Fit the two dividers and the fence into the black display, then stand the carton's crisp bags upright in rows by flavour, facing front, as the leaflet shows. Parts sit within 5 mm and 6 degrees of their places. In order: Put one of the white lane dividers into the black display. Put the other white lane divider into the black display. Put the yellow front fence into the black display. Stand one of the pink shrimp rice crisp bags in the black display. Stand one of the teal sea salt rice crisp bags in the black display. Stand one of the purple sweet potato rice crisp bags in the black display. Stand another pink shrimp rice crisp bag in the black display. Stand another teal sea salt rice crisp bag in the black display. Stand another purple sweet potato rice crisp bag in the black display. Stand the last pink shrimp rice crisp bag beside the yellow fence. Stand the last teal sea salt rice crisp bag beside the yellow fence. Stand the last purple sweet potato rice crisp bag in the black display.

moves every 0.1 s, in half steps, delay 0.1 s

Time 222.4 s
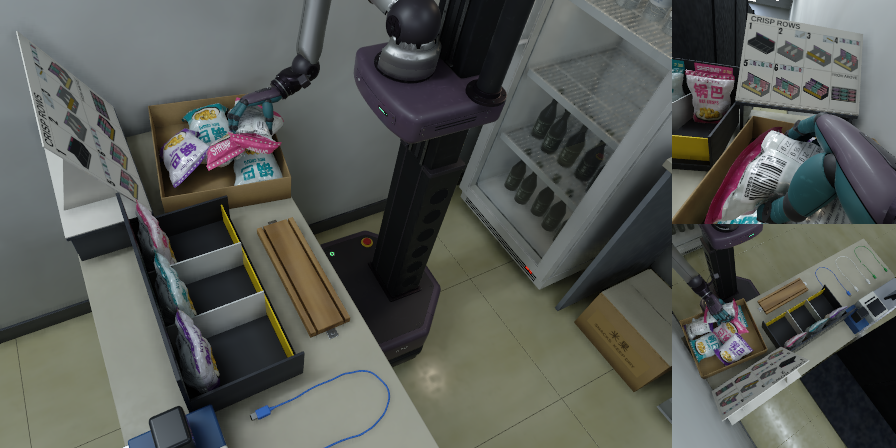C550 R460731511479578441408464485070t515496624i521582626m504580625r487578622l472579609e508620576

hold
hold
hold
hold
hold
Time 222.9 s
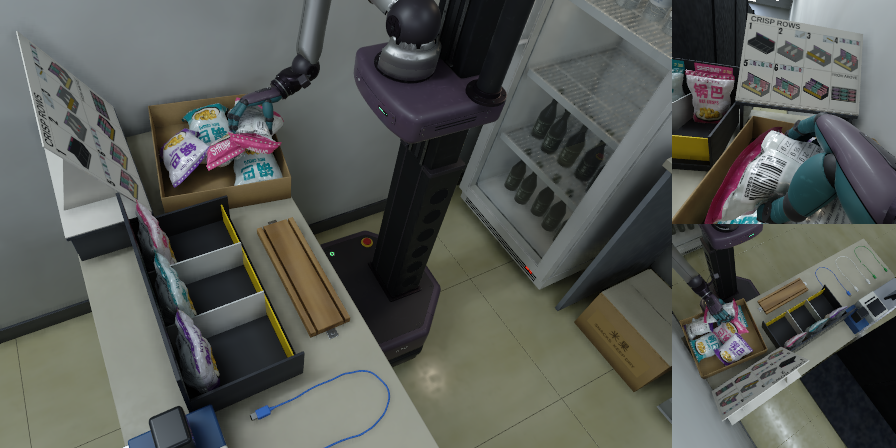C550 R460731511479578441408464485070t515496624i521582626m504580625r487578622l472579609e508620576

hold
hold
hold
hold
hold
Rl500499500
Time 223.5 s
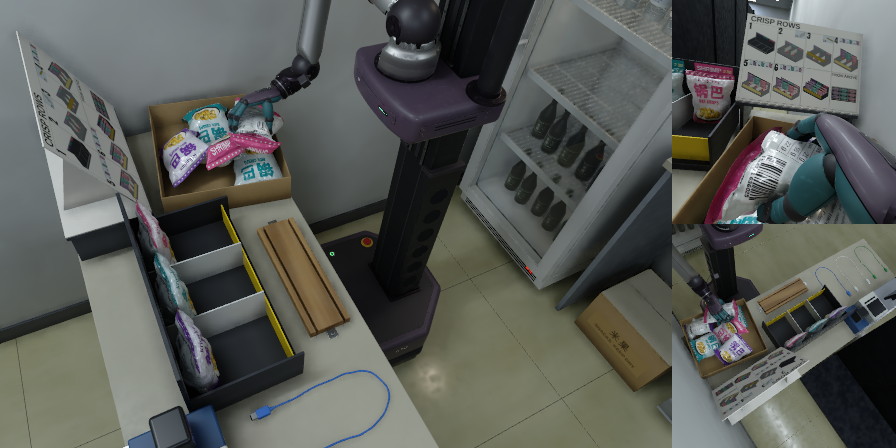C550 R460731511479578441408464485070t515496624i521582626m504580625r487578622l472579609e508620576

hold
hold
hold
hold
hold
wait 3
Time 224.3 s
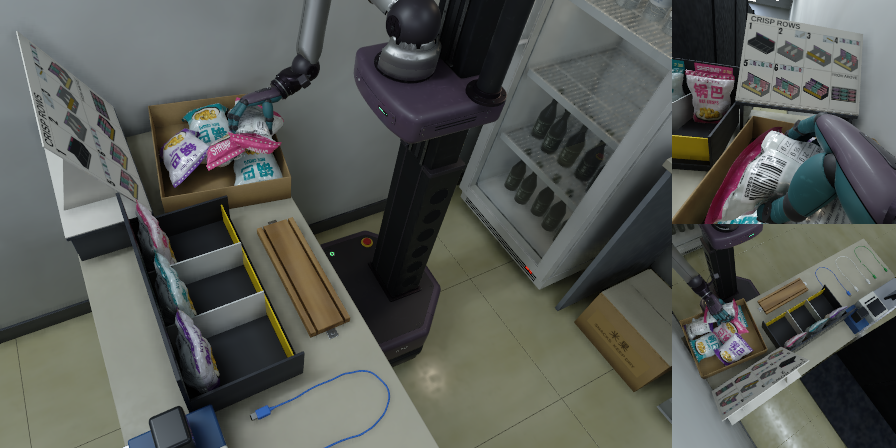C550 R460731511479578441408464485070t515496624i521582626m504580625r487578622l472578609e508620576

hold
hold
hold
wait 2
R491478496503502496500
R481460494506502491500
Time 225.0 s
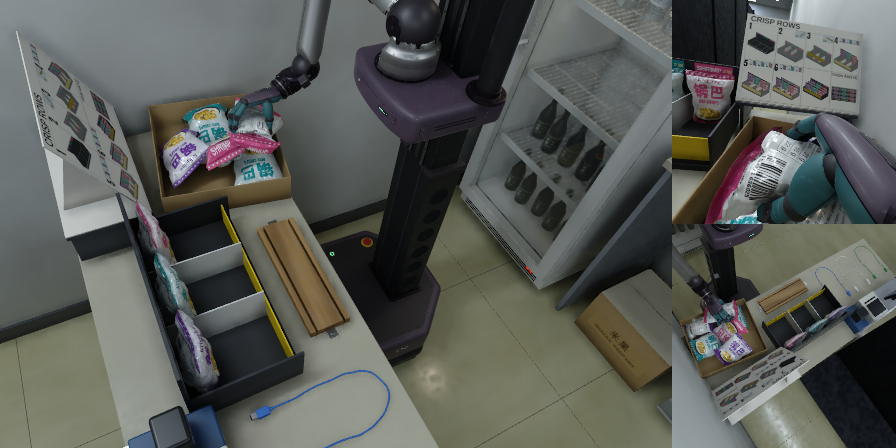C550 R460731511479578441408464485070t515496624i521582626m504580625r487578622l472578609e508620576

R471444493508500487500
R469440492509500485500
R469440492509500483500
R469440492509500483500
R472446495509500485500
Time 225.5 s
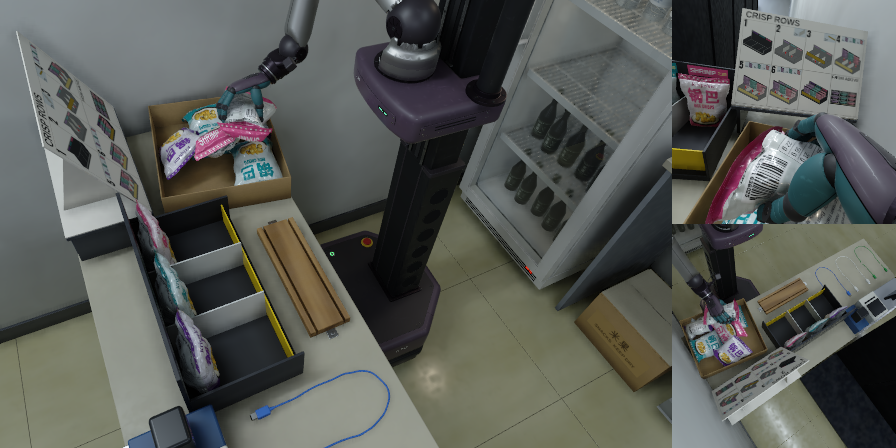C550 R454720510488583446404475484070t515496624i521582626m504580625r487578622l472578609e506605569

R476454496506500489500
R486470497
R494484499
hold
hold
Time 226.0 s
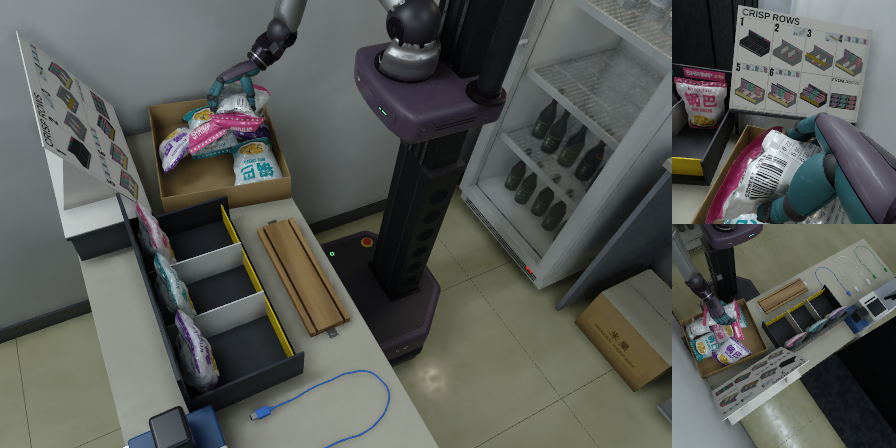C550 R450713509493586449403482483070t515496624i521582626m504580625r487577622l472578609e506593561

hold
hold
hold
hold
R502498498502500500500
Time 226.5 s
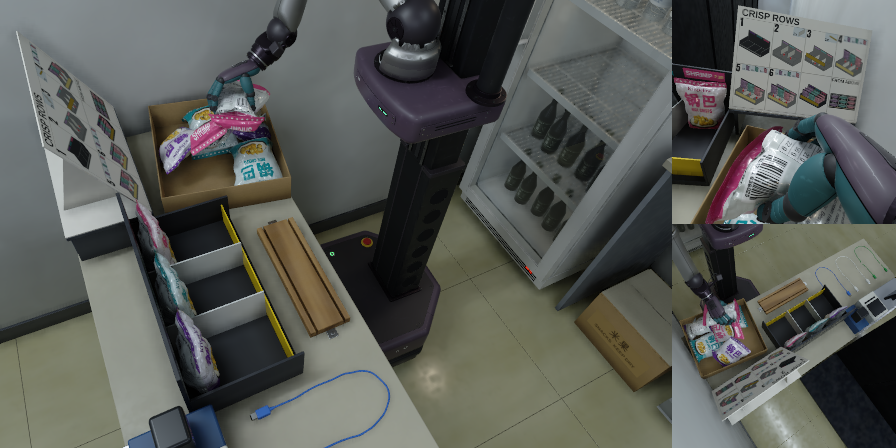C550 R450713509493586449403482483070t515496624i521582626m504580625r487577622l472578609e506593561

hold
hold
hold
hold
hold
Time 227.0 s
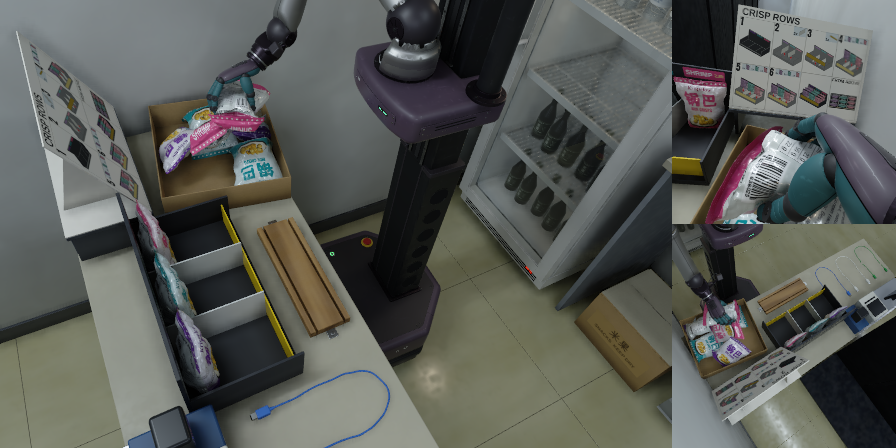C550 R450713509493586449403482483070t515496624i521582626m504580625r487577622l472578609e506593561

hold
hold
hold
hold
hold
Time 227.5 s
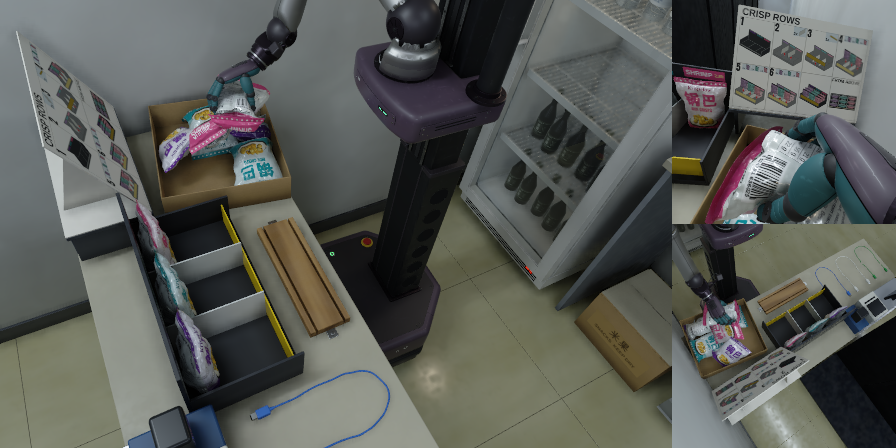C550 R450713509493586449403482483070t515496624i521582626m504580625r487577622l472578609e506593561

hold
hold
hold
hold
hold
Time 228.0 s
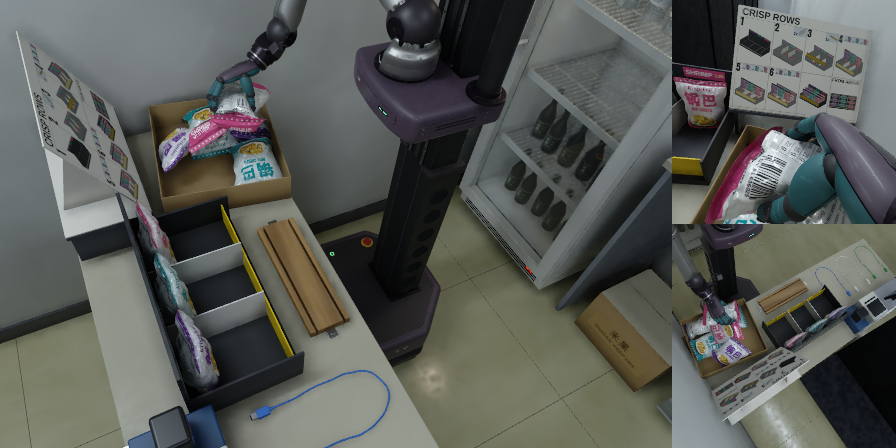C550 R450713509493586449403482483070t515496624i521582626m504580625r487577622l472578609e506593561

hold
hold
hold
hold
hold
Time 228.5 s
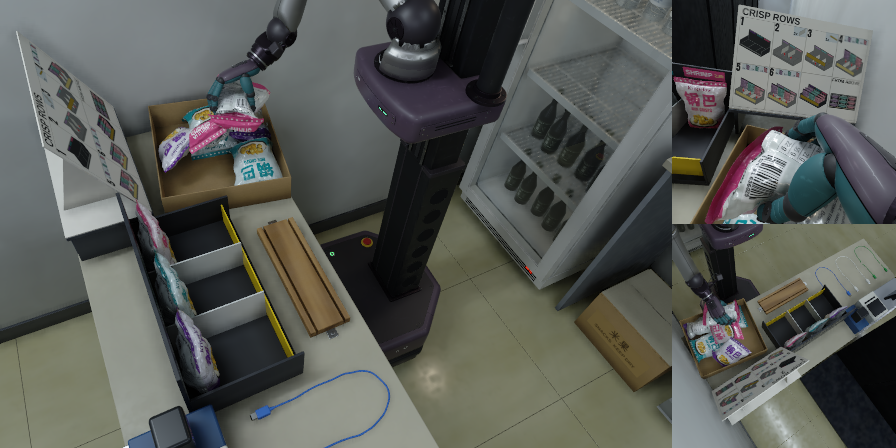C550 R450713509493586449403482483070t515496624i521582626m504580625r487577622l472578609e506593561

hold
hold
hold
hold
hold
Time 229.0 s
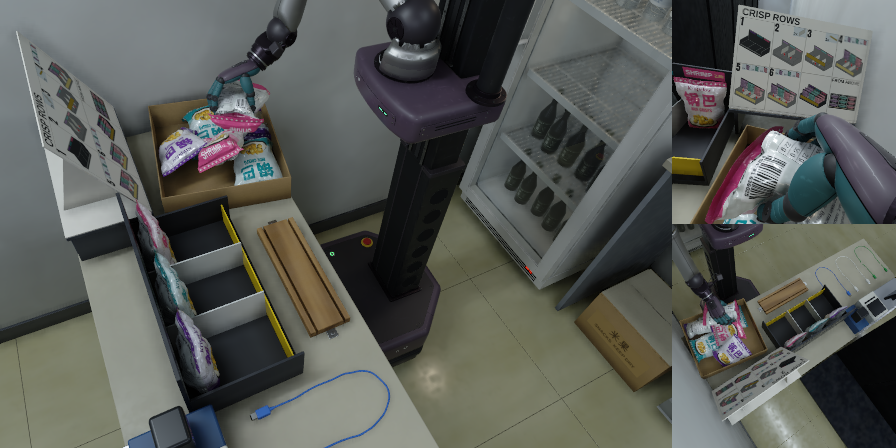C550 R450712509493586449403482483070t515496624i521582626m504580625r488577622l472578609e506593561

hold
hold
hold
hold
hold
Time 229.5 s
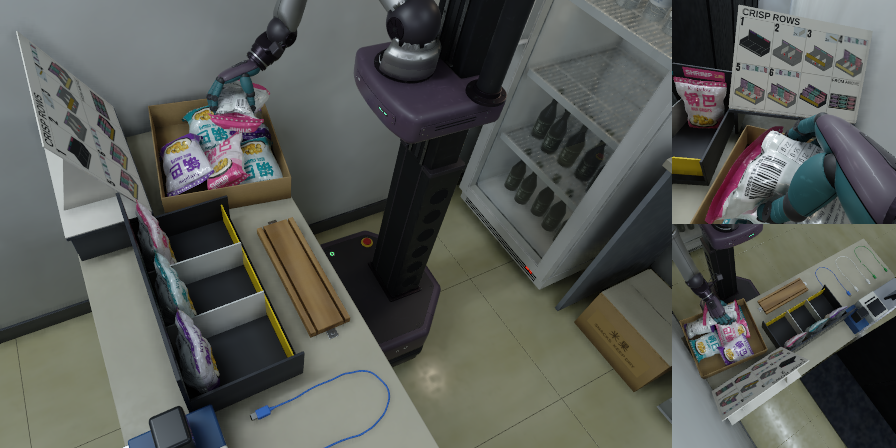C550 R450712509493586449403482483070t515496624i521582626m504580625r488577622l472578609e506593561

hold
hold
hold
hold
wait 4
R514518492501496496500
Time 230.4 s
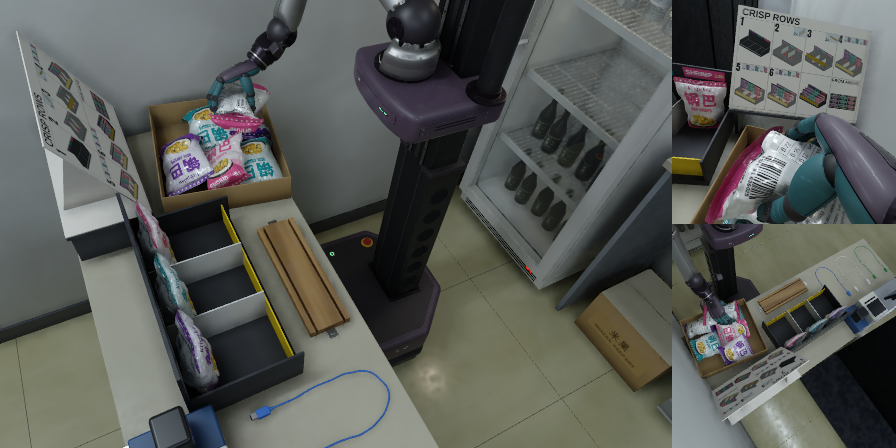C550 R450712509493586449403482483070t515496624i521582626m504580625r488577622l472578609e506593561

R525536486503492494500
R532552481503488492500
R532556481503488494500e475546514
R526558482503490494500e475550514
R519558485503492496500
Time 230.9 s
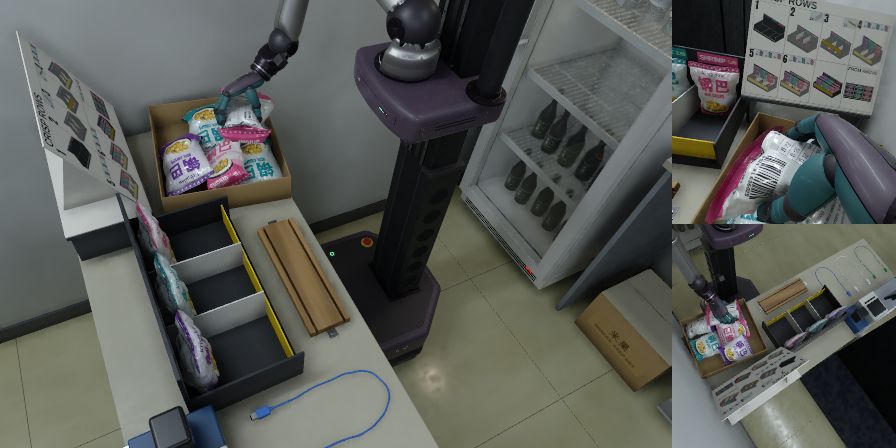C550 R455721506500587450404486476070t515496624i521582626m504580625r488577622l472578609e502598562

R514560488503494496500
R512558490503494496500
R510554492503496496500
R508548491502496498500
R505532495502498498500
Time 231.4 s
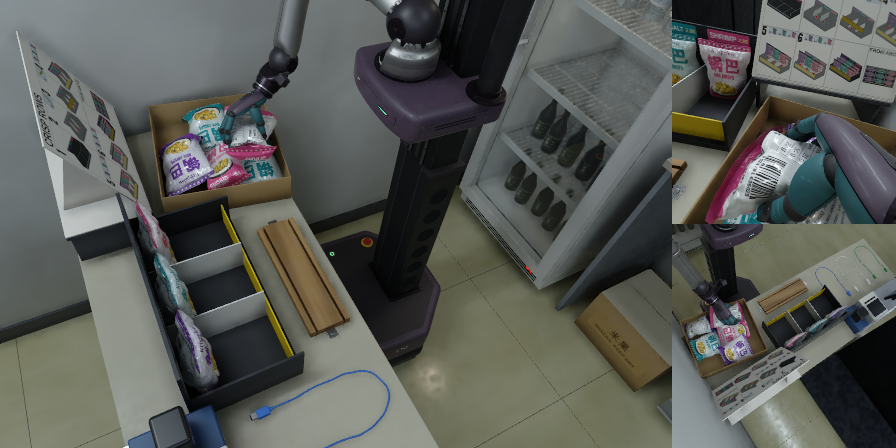C550 R457733504504587452405489472070t515496624i521582626m504580625r488577622l472578609e497610564

R505516497
hold
hold
hold
hold
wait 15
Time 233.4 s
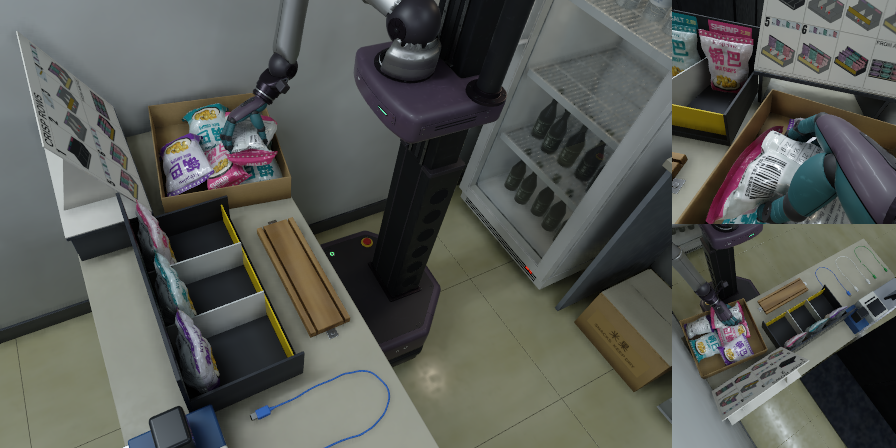C550 R458737503505588453405490471070t515496624i521582626m504580625r488577622l472578609e495613564

hold
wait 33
R506476503
R509454506
R512436510
R515434509
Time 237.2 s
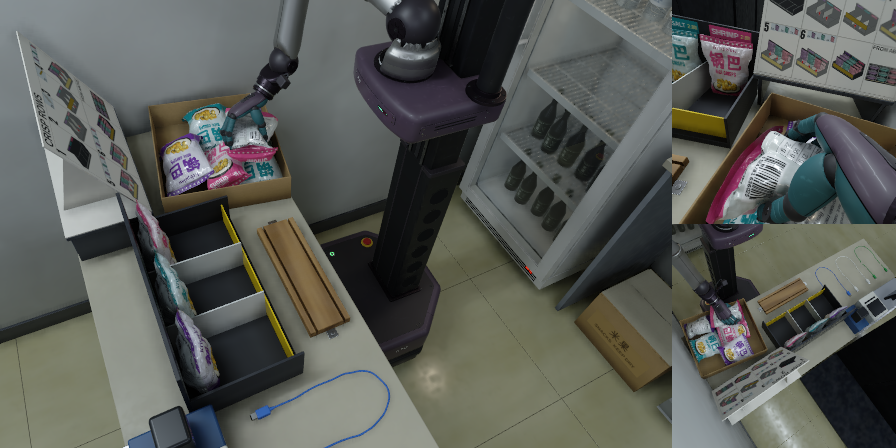C550 R459733504505588453405490471070t515496624i521582626m504580625r488577622l472578609e496610564

R513438508
R511448506e530450493
R508466503
R506482503
hold
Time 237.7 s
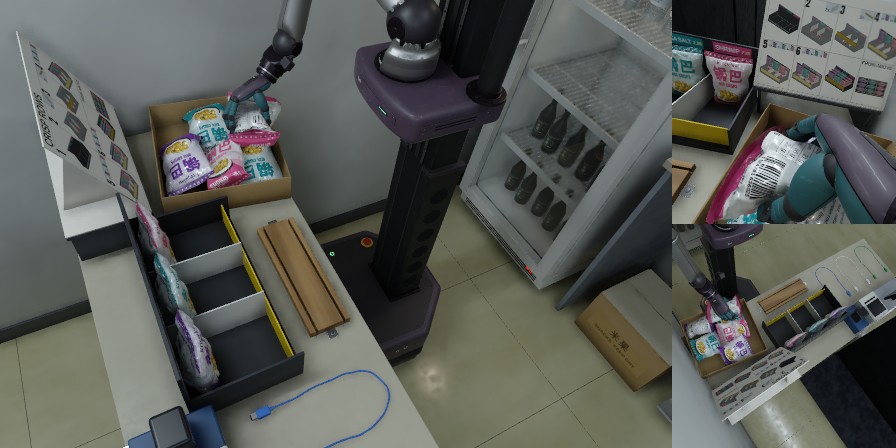C550 R461722506505588453405490471070t515496624i521582626m504580625r488577622l472578609e502598562

hold
hold
hold
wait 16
R505488474513498504500
R509480449529496509500
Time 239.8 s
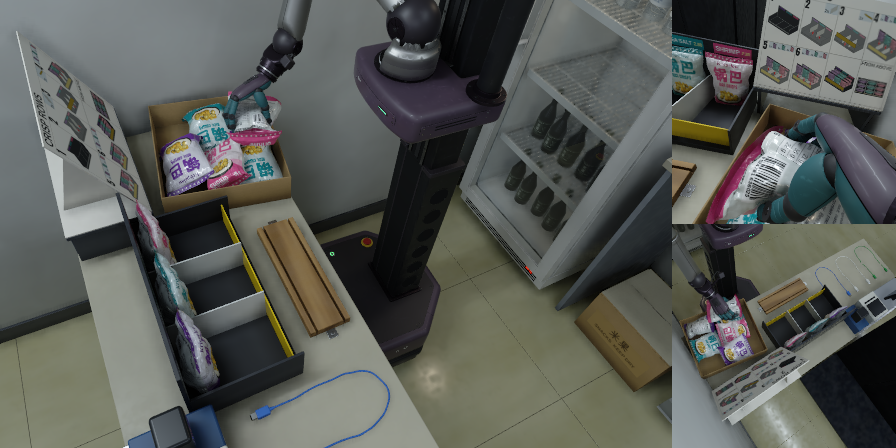C550 R461722506505588453405490471070t515496624i521582626m504580625r488577622l472578609e503598562

R515476428539494511500
R520480424545494512500
R522488425546494513500
R525496427546496515500
R529508430546496515500
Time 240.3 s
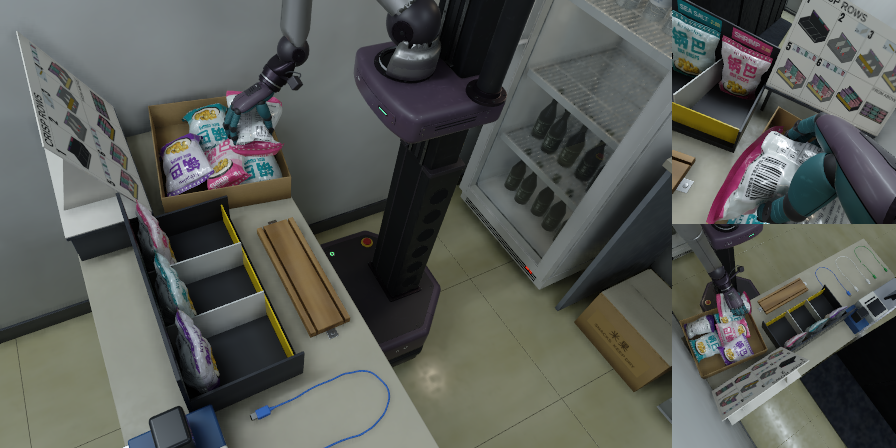C550 R463718492499598480407491464070t515496624i521582626m504580625r488577622l472578609e493586540

R533518433546496515500
R534526435547496513500
R536530435547494513500
R536532435546494515500
R537532433546494515500
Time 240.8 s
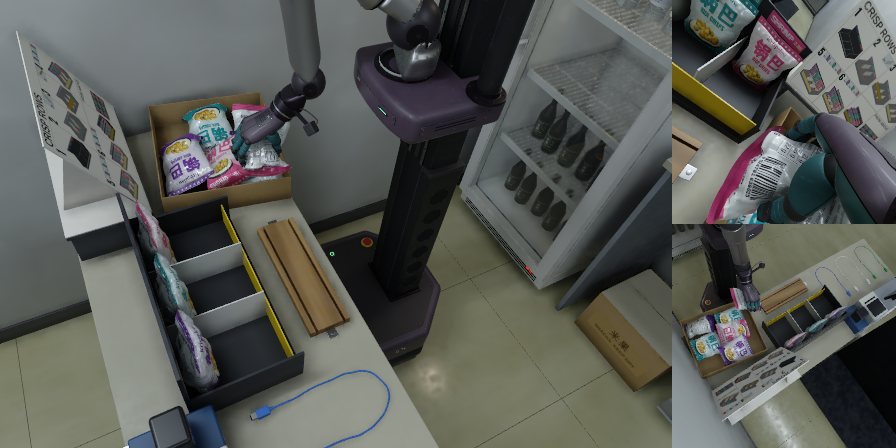C550 R469723478489599512409495459070t515496624i521582626m504580625r488577622l472578609e484586499

R537534433546496515500
R537534432546496515500e542552335
R539536432546496515500
R539536432547496513500
R539536434547496513500
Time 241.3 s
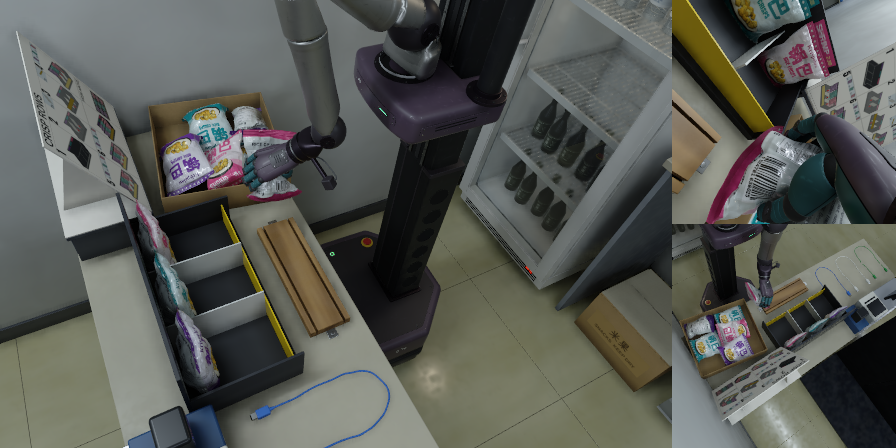C550 R476730465478587544411501455070t515496624i521582626m504580625r488577622l472578609e489596462

R538536436545494512500
R538536436544494514500
R536536437544494514500
R536542437545496512500
R535548443541496511500
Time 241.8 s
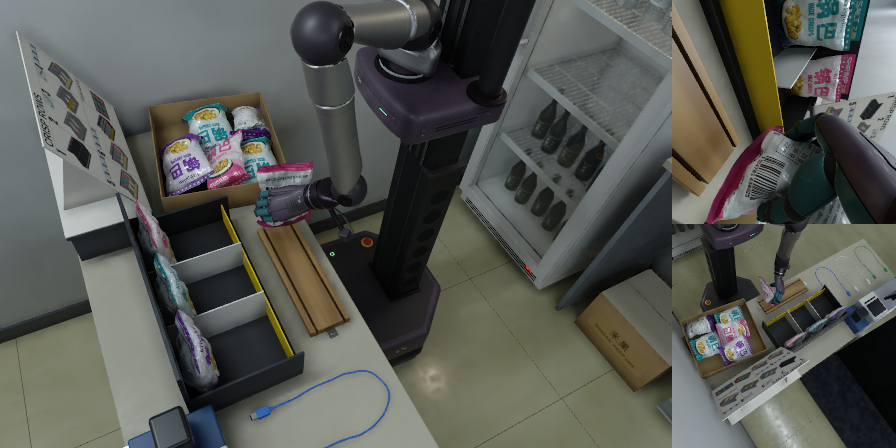C550 R483737451468565569412508452070t515496624i521582626m504580625r488577622l472578609e502611438

R528558458531496508500
R516564477519498506500m499500500
R508562491t500494499i501511498m500512499r500512499l499511498
R502554498t499480494i500526494m500528495r500533495l499527492
R504536503t500473487i500537487m500544486r500544488l496538483
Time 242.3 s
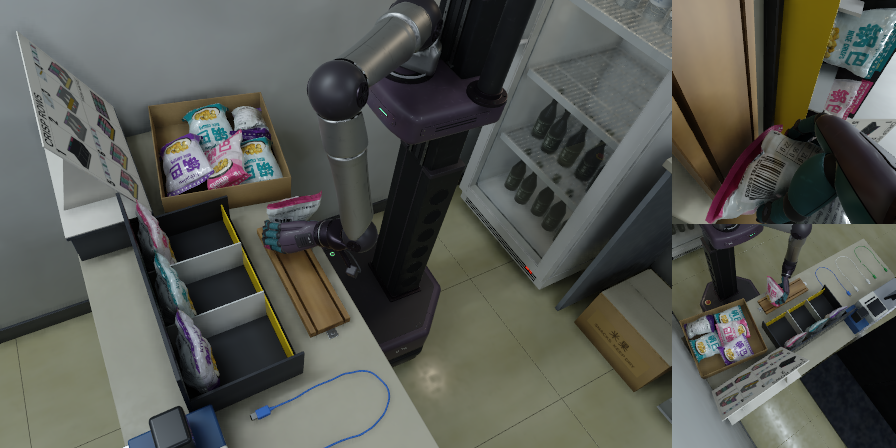C550 R487749444465550579413513453079t516493623i521588625m504586625r488583622l471584608e510630428

R506516503t500476486i500534486m500535487l498533479
R508504503t498488490i500521488r500518492l500519484
R507498505t500496495m500508495r500511494l501508492
Rt500499498i500503498m500503498
hold
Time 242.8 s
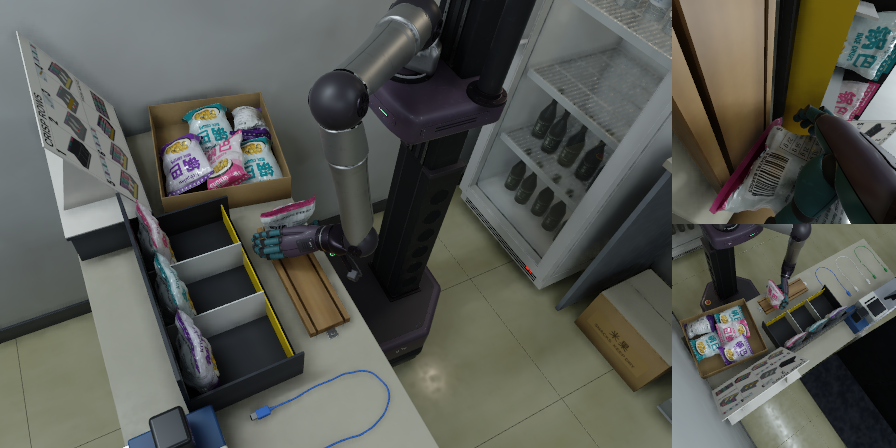C550 R488753444464550579413512453096t515466609i521626609m504627611r487626609l470622588e511635427

hold
hold
hold
hold
R499500504
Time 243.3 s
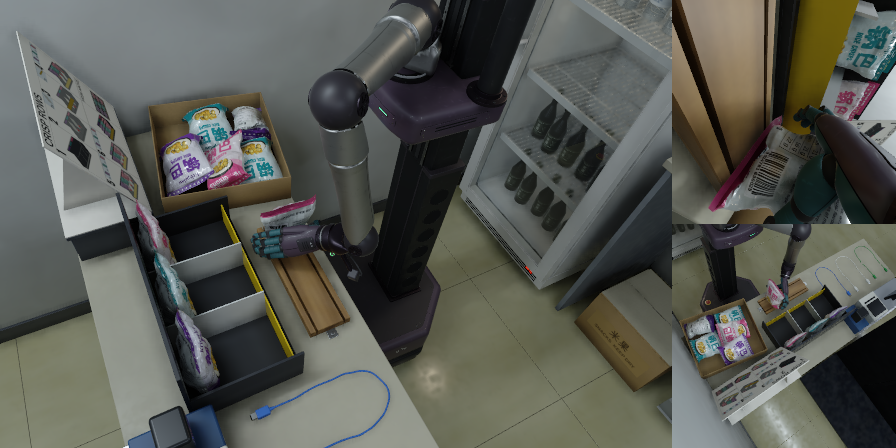C550 R488752445464550579413512453096t515466608i521628609m504628610r487628607l470623586e511635427

hold
hold
hold
R515486476
R527470452500498500500t500502503i500497502m500498502r500497502l501498502
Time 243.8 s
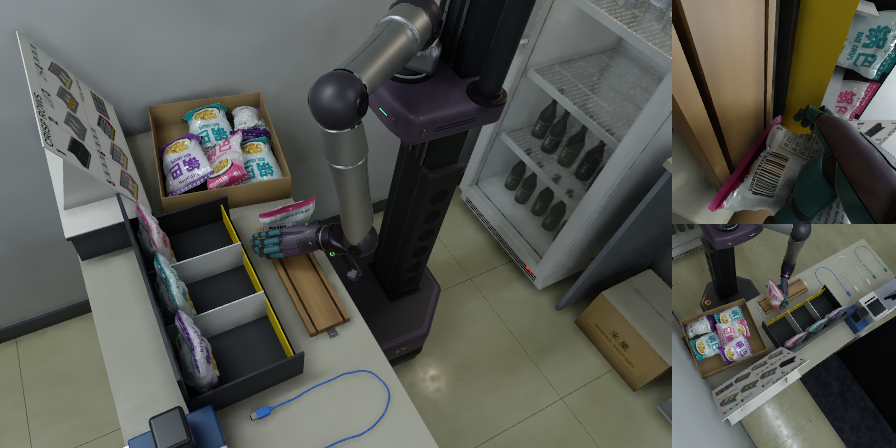C550 R488753445465550579413512453096t515466608i521628609m504628610r487628607l470623586e511635427

R533452441495490495500t500502501m500499500
R531440453488480490500t500501502i500495504m500495504r500495504l501497503
R521436473482474485500t500502502i500499500m500499500l501498503
R512436488479470480500t500503502i500498501m500499501r500495504l501496504
R506438499477468480500t500504503i500496503m500496504l501498502
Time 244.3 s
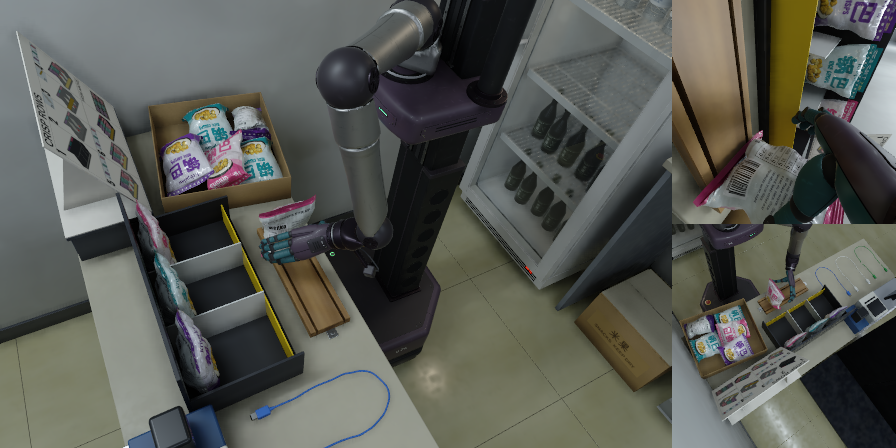C550 R494742434459558571420514442096t515468611i521623612m504625613r487624611l471620589e514624427

R506438503477466480500t500504502i500497503m500496504r500495504l501497503
R508440503477466480500i500496503m500495504r500496503l500497503
R506440503477466480500t500505504i500495504m500494504r500495504e475410560
R505440505478468478500t500508506r500496503l500496504
R503440505478468478500i500495503m500495503r500494503l500496503
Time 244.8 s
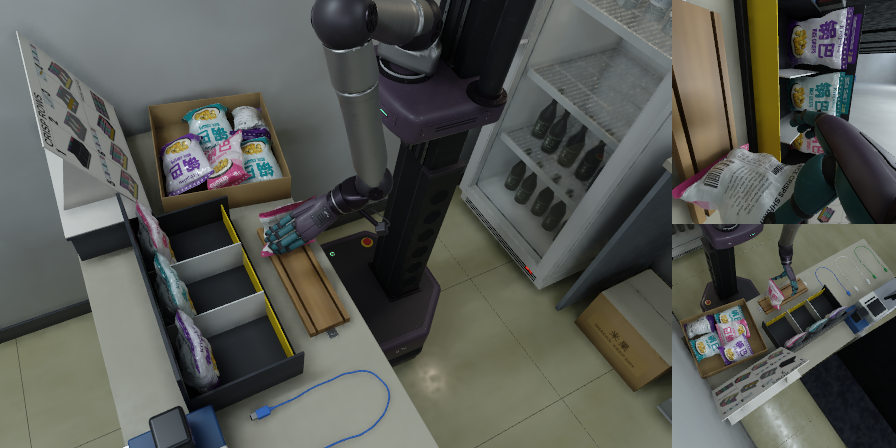C550 R494730433454575548439513422096t515475615i521618617m504618618r488617616l472615594e510603437

R503440505479468480500t500496498i500494504m500495503r500495502l500496504
R503440505479466480500t500489492i500494503m500495503r500494503l500495503
R503442507477466480500i500495503m500496503l500495504
R502446509477466480500i500494504m500495503r500496502l500495504
R500454512477468480500t500499499i500496503m500495503r500496502l500495504
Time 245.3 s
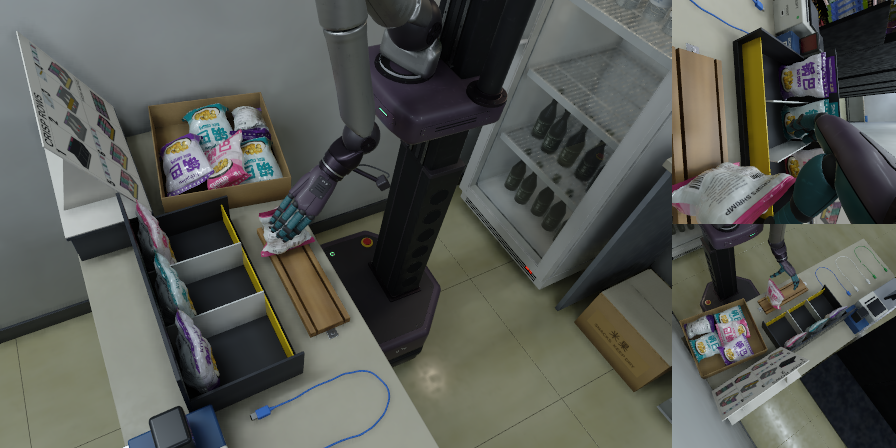C550 R495718432458587524463507408096t515469612i521610622m504611623r488609620l472608600e505585455

R495464517478468478500i500495503m500495502r500496501l500495503
R489476524478466478500t500499500i500496502m500495501r500496501l500496502
R486486530478466478500t500499499i500495501m500495500r500495500
R486492534475466479500i500495501m500495500r500495500
R486496534475466479500i500494500m500495500r500495500l500497502
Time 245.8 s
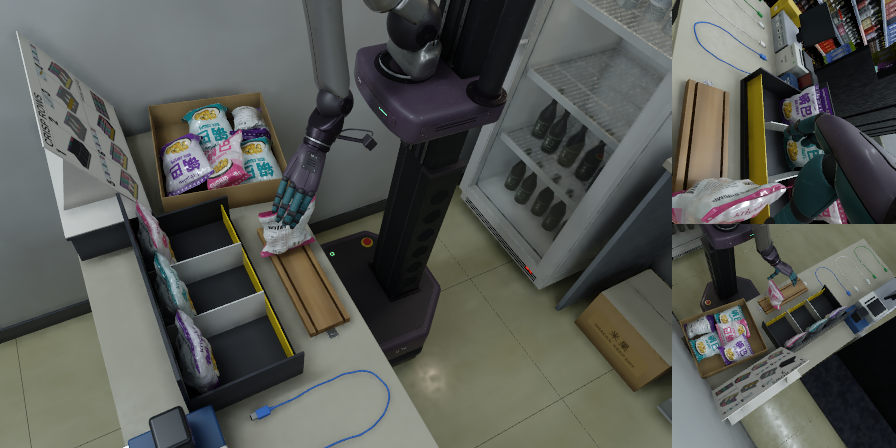C550 R494712435469595499487495401096t515468611i521602625m504603625r488602622l472602603e495579480

R485496536476466477500i500495500m500494500r500495500l500496502
R484496534478468478500i500495500m500495500r500495500
R484498530481472482500i500496500m500495500r500495500l500496502
R483498525484478487500t500502501i500498500m500499500l500497502
R487496518486482489500t500505503i500497500m500499500e491580649
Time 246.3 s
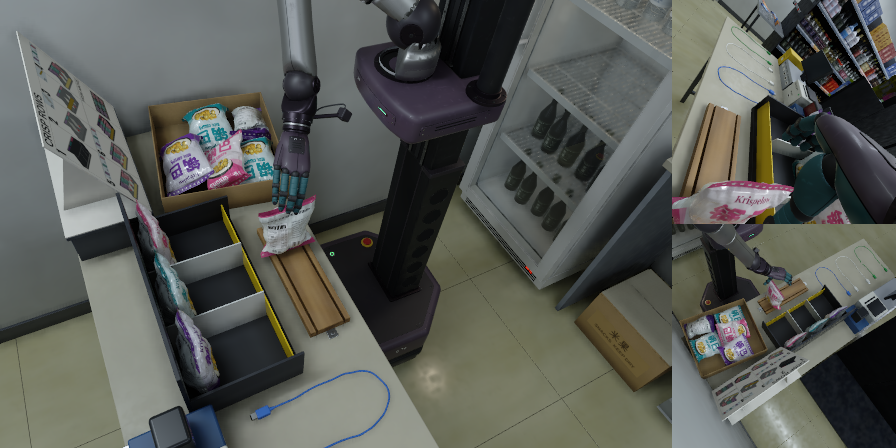C550 R492711441486597479509480402096t515468610i521594625m504596625r488595622l472597606e483588517

R485498518487484492500t500506505i500496500m500495500r500496500l500501499e500572622
R482498519486482489500t500510507r500497500l500497501e504534558
R484500523484478487500i500497500m500495500r500496500l500497501e500494488
R487500528481472482500i500497500m500495500r500496500l500496501e492474444
R490500531479466480500i500496500m500495500r500496500l500498500e484484440
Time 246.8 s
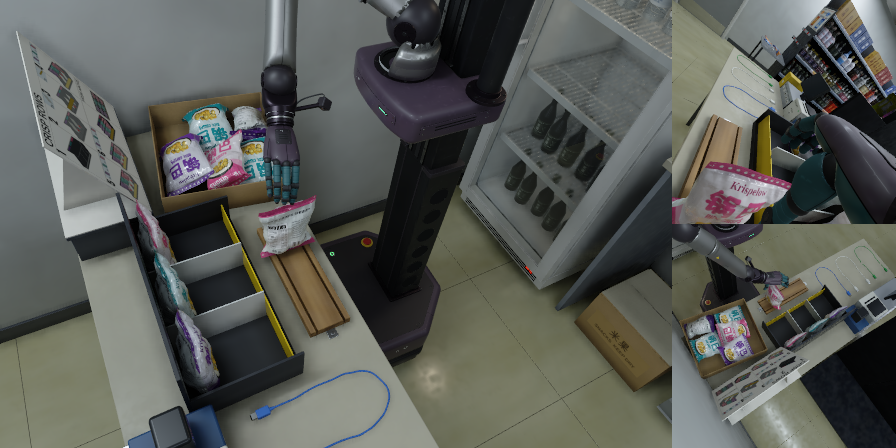C550 R489711445498594467520468407096t515478618i521590625m504590625r488590622l473590609e483598536

R488500530481468480500t500500501i500496500r500496500l500499500e482502456
R491500529485470481500t500501501i500495500m500496500e481516470
R494498521488480486500t500509504i500499500m500499500e485516483
R498500512493488493500t500521505e492510490
Rt500521505e497504495
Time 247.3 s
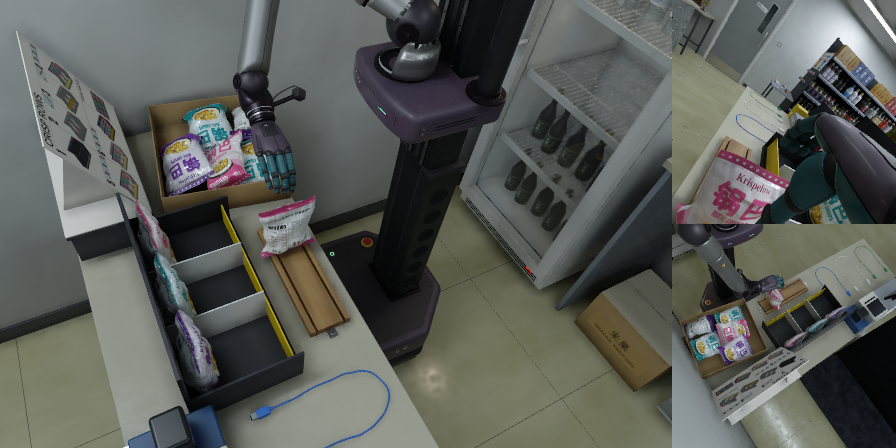C550 R487710450517588457533453418086t515483621i521585625m504585625r488586622l474584610e480598528

Rt500516502
R502498500t500510499
Rt500501500i500498500m500499500
Rt500504500i500496500m500498500
Ri500499500m500499500
R504500499t500508500i500498500m500499500
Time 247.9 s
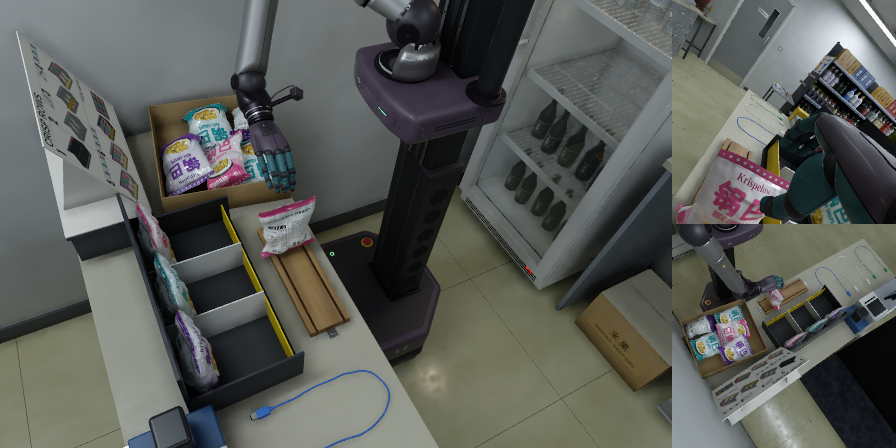C550 R487710450518588456534453419064t515505625i521583625m504584625r488586622l474584610e479598527

Rt500502500i500503500m500501500
hold
hold
Rm500501500
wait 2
R508526487500496500500r500496500l499500499
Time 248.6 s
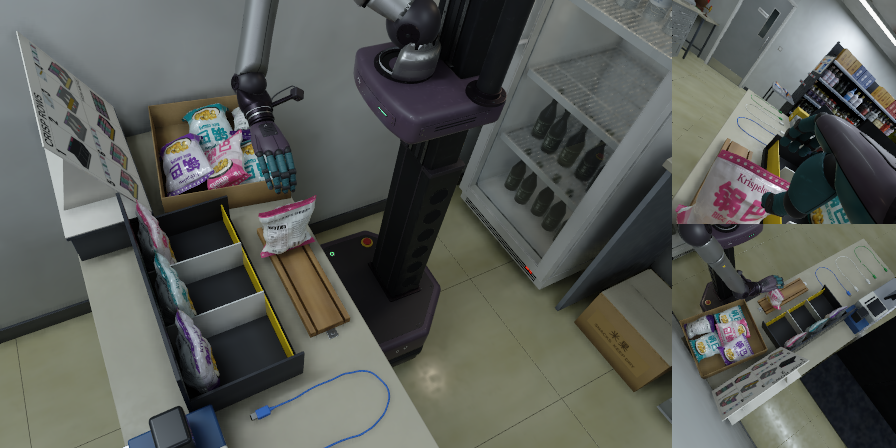C550 R487711450518588456534453419062t515508625i521585625m504585625r488586622l474584610e479599527

R513556476500490500500t500505500i500497500m500499500r500494500l499498499
R516578470t500504500i500495500m500495500r500496500l499502499e456580476
R513584474500494500500t500504500r500495500l499496498e460582485
R511574482t500504500i500495500m500495500r500496500l499500499e469576490
R510562490t500510500i500490500m500490500r500490500l500493499e477562492
